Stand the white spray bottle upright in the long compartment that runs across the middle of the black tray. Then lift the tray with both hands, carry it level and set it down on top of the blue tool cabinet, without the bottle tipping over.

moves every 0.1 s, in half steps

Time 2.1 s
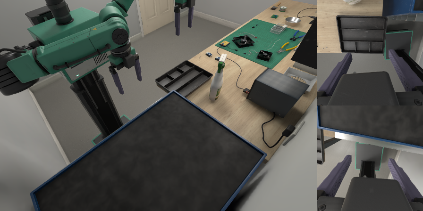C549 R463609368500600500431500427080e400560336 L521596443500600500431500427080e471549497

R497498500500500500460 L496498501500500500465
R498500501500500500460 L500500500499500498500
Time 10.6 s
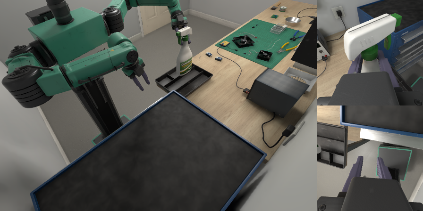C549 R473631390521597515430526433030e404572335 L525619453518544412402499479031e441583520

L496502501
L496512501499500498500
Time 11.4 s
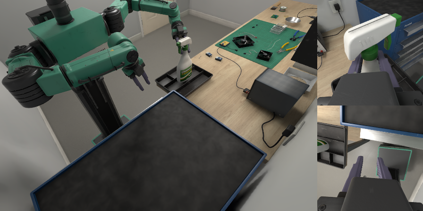C549 R473631390521597515430526433030e404571335 L525634453519543412402500479031e443587520

L494526499
L494518499
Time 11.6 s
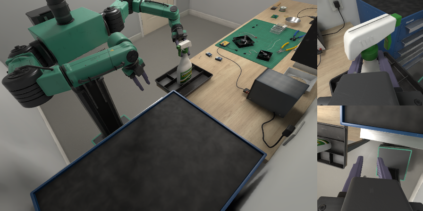C549 R473631390521597515430526433030e404571335 L525637453520543412402500478031e444588519

L496510501
L496508501500500500514
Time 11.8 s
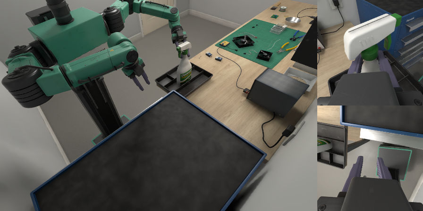C549 R473631390521597515430526433030e404571335 L525639453519543412402500478031e445588519

hold
hold
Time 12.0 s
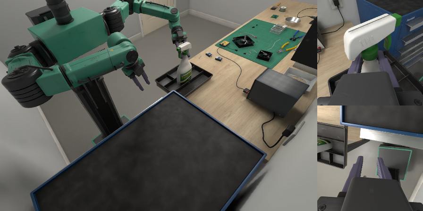C549 R473631390521597515430526433030e404571335 L525640453520543412402500478031e445588519

L494500499
hold
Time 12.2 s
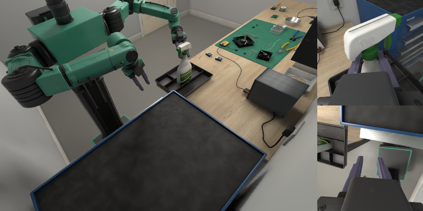C549 R473631390521597515430526433030e404571335 L525640453520543412402500478031e445588519

hold
hold
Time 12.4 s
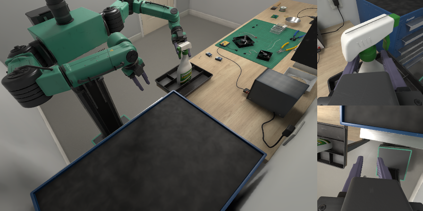C549 R473631390521597515430526433030e404572335 L525640453520543412402500478045e445588519

hold
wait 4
L500498500
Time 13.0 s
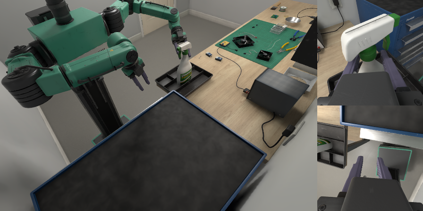C549 R473631390521597515430526433030e404572335 L525640453519543412402500478045e445588519

hold
hold
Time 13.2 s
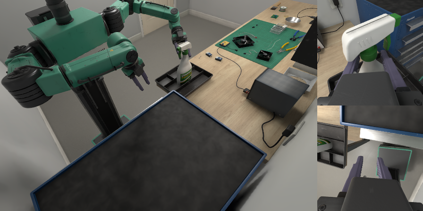C549 R473631390521597515430526433030e404572335 L525640453519543412402500478045e445588519

hold
R498504504 L494494509
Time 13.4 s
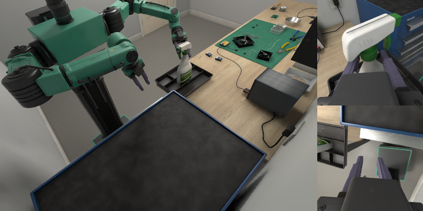C549 R473631390521597515430526433030e404572335 L525640453519543412402500478045e445588519

R501510512503500498500 L493488520
R506518521504502495500 L489480536
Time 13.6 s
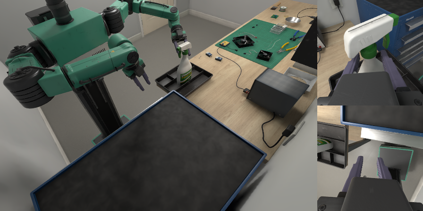C549 R473632392522596516430527434030e405572335 L525639456519543412402500478045e444588519

R510528530504502492500 L489476548
R517540542507502490500 L500484557505496504500
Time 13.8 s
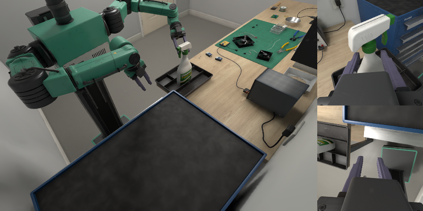C549 R475636395525595518431531435030e406574336 L524636461520544412402500478045e441588520

R521550552510504487500 L517496560510492507500
R525556556511504484500e527526520 L540520550516488515500
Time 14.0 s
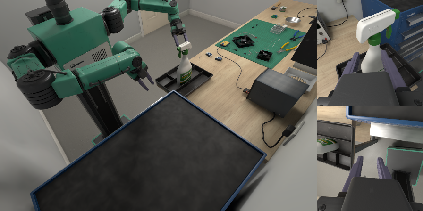C549 R477642401530593521431536437030e409577337 L527637468522549415403497474045e442587520

R527560560511504484500e531528524 L560540540520482520485
R530562560511504484500e532536526 L568552534523478520500
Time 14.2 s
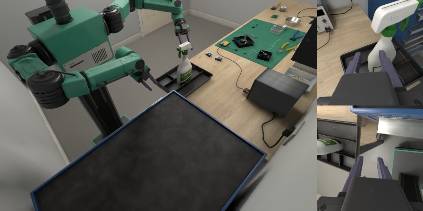C549 R480647406534591523432541439030e412580340 L532640471522555419405493469038e448585519

R532560559511504484500e531538532 L566556535526478521500
R532560559511504484500e531536534 L561558534526478521500
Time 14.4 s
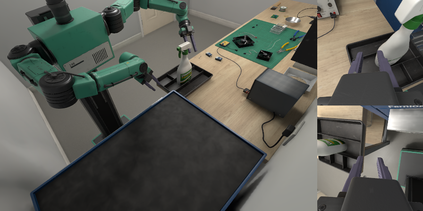C549 R484656414540588527434548442030e415584343 L541648476523566428410487459030e455583517

R532558559511502484500e530542540 L554562532526478521500e567492472
R532554556509502486500 L544568529524478519500
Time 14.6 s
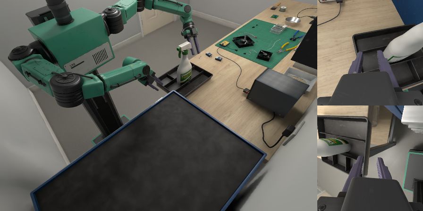C549 R488662421545584530436553444030e419588347 L547655479523573436414484451030e462583515

R532550549509504488500 L535572526524478519500
R530544540506502491500 L518572521523480518500
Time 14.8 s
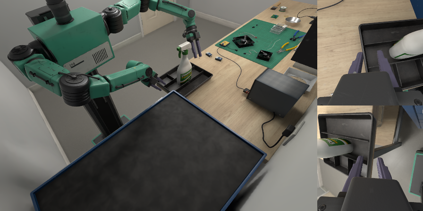C549 R492667426548582531437557447030e421592352 L550663482522580444419483444030e468583512

R524534529504502492500 L505564514520484513500
R516520518 L496548508513490508500
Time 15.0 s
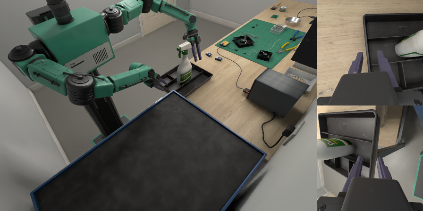C549 R494671429550581532438559448030e423596355 L551670483521584450423483439030e472583509

R507510510502502496500 L491528504508494504500
R502504506 L491512502
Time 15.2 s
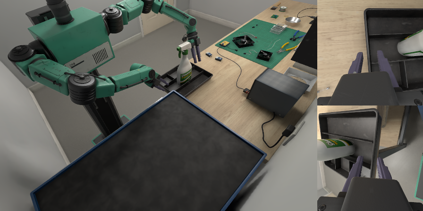C549 R495672429550580532439560448030e423597357 L550672484521585452424483437030e473583509

hold
R499498498
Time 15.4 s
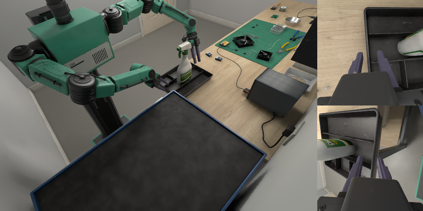C549 R495672430551580532439560449030e423597357 L550673484521585453424483437030e473583508

hold
hold
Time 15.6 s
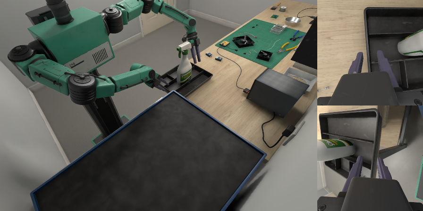C549 R496672430551580532439560449030e423597357 L550673484521586453424483437030e473583508

hold
R495500504 L498498497501500502500
R494502509502500499500 L502500493505500504500
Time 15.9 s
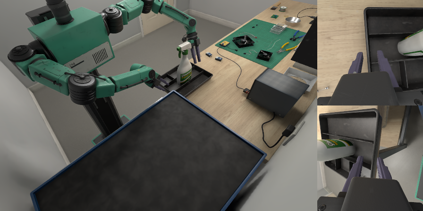C549 R495672430551580532439560449030e423597357 L550673483520586453425483437030e473583508

R497512512 L507504490509502506500
R500520513502500499500 L512510486512502506500
